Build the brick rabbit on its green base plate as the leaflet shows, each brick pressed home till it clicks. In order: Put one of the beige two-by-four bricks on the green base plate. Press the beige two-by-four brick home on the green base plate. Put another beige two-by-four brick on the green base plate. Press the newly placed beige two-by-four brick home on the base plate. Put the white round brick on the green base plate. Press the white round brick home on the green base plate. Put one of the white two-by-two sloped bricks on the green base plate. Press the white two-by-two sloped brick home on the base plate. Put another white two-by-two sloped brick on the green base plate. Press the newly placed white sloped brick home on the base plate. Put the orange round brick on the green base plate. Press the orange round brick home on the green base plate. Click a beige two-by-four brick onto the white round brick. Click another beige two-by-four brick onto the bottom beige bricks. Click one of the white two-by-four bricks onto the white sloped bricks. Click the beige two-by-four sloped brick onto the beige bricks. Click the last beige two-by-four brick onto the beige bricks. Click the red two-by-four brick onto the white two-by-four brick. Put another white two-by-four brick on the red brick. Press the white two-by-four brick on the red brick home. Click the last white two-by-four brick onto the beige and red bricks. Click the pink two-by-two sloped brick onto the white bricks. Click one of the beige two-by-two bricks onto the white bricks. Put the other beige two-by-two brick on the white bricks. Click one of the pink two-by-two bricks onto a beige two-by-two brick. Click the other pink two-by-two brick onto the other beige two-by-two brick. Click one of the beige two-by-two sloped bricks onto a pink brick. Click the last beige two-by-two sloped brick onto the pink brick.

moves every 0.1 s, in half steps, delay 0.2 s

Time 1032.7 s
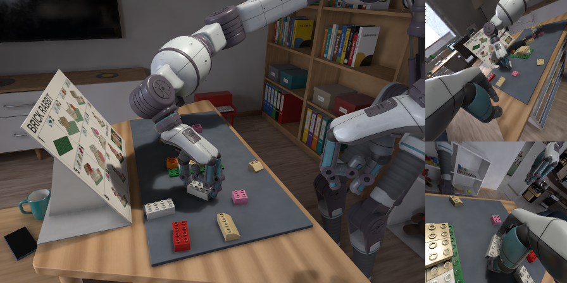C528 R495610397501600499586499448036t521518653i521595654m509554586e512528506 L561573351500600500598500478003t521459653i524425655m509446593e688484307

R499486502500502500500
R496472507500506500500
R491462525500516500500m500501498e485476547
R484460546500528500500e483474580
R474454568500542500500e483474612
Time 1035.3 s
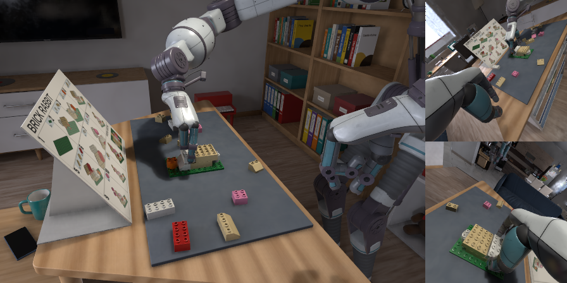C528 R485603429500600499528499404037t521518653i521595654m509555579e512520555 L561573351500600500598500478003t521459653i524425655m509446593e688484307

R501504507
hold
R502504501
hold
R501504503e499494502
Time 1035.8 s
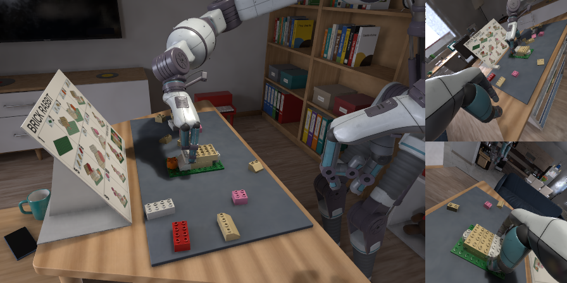C528 R485603430500600499528499404037t521518653i521595654m509555579e513520556 L561573351500600500598500478003t521459653i524425655m509446593e688484307

R500504504
R499504502
R500506500
R500512500
R500516500
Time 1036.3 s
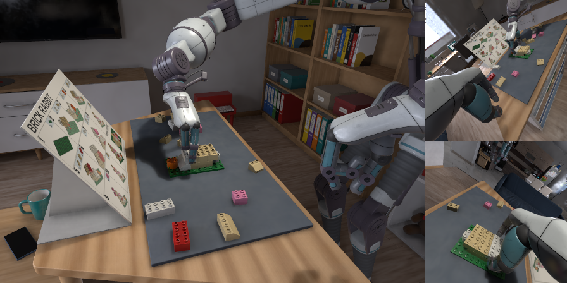C528 R485603430500600499528499404037t521518653i521595654m509555579e512520556 L561573351500600500598500478003t521459653i524425655m509446593e688484307

R500522500
R500524500
hold
hold
R500526500
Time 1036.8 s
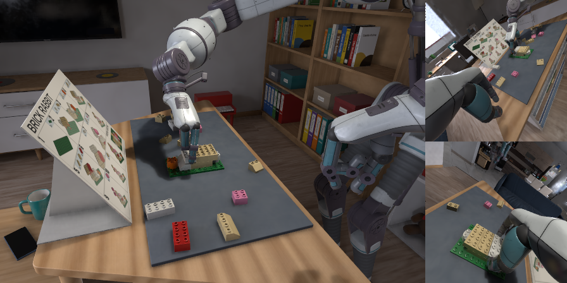C528 R485603430500600498528499404037t521518653i521595654m509555579e513520555 L562573351500600500598500478003t521459653i524425655m509446593e688484307

R500532500
hold
R497526501
R502526501
R503524502
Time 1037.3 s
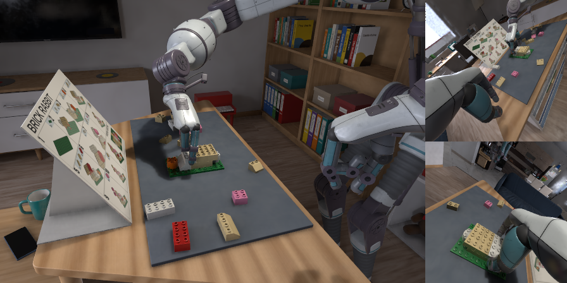C528 R485604429500600498528499404037t521517653i521594654m509555579e513521555 L562573351500600500598500478003t521459653i524425655m509446593e688484307

R503514502
R500502500t502525496i503477496m500501499
R500502500t501508499i501492499m500501500
R500502500t500499500i500499500m500499500
Ri500501500m500499501
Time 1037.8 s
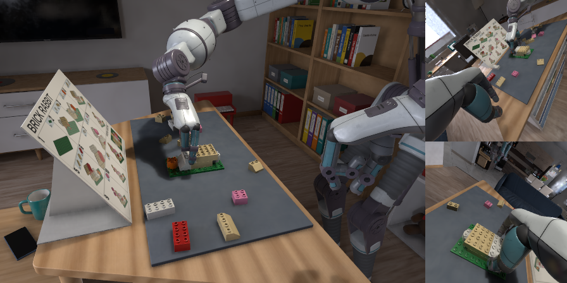C528 R485604429500600499528499404038t521517653i521595654m509556579e513521555 L561573351500600500598500478003t521459653i524425655m509446593e688484307

Rt500499500
Ri500501500
Rt500498500i500502500
Rt500494500i500507500m500500504
Ri500508500m500500507
Rt500498500i500505500m500499509
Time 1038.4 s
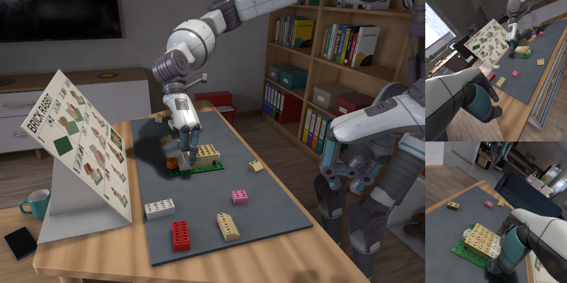C528 R485604430500600499528499404042t521514653i521598654m509555580e513521555 L561573351500600500598500478003t521459653i524425655m509446593e688483307

Rt501500500m500500508
Rt501501500m500500506
hold
hold
R500484500 L492504502500504500500t500503500i499497500
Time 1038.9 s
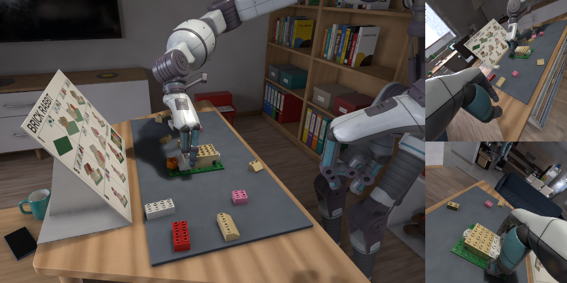C528 R485604430500600499528499404048t521511653i521605654m509554592e513521555 L561573351500600500598500478003t521459653i524425655m509446593e688483307

R501466503m500500501e495478509 L485508506500508500500t500507500i499494500
R500456521500504500500e498468529 L478514506500512500500t500510500i499491500
R503458543500510500500 L474516506500516500500t500511500i499489500
R508466573500520500500 L467520509500520500500t500511500i499489500
R509470594500526500500 L462520511500524500500t500511500i498489500
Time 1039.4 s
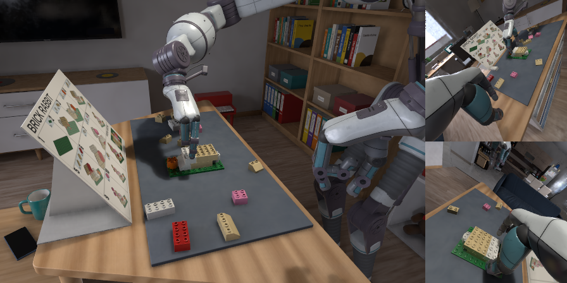C528 R485598432500600499527499404048t521511653i521605654m509554593e512517558 L558575352500600500596500472015t521467654i523417655m509446593e686486307

R510476611501528498500e541466612 L458524513500526500500t500511500i499489500
R511476612501528498500e548462611 L451526514500528500500t500512500i499489500e443546496
R511476612501528498500e554462608 L447530514502532501500t500511500i500489500
R510474611500528500500e562464603 L441530515501534503500
R511478612501528498500e566464599 L445536517500536500500
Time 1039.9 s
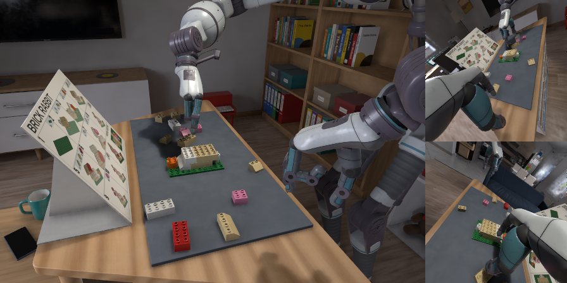C528 R488590457499600499504499400048t521511653i521605654m509554593e521509582 L547580355500600500587500451041t521484654i521399655m509446593e674497305

R511476612501528498500e571464594 L442534518500536500500
R511476612501530498500e576462590 L443534516500534500500
R510478613501530498500e580462586 L443534516499534502500
R511476612500528500500e585460582 L443530516499534502500
R511476612500528500500e588458576 L445532517500534500500
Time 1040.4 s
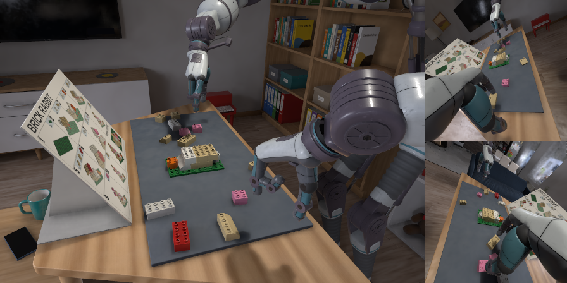C528 R491584485500600499478499402048t521511653i521605654m509554593e538499607 L533589359500600501568501427049t521489654i521394655m509446593e656511307

R511476612501528498500 L446530516500532500500
R510474611501530498500 L449526513500530500500
R510478609503528499500 L456526512498526499500
R511478604503526499500 L462524511498524499500
R510480593501524498500 L467520509499520502500
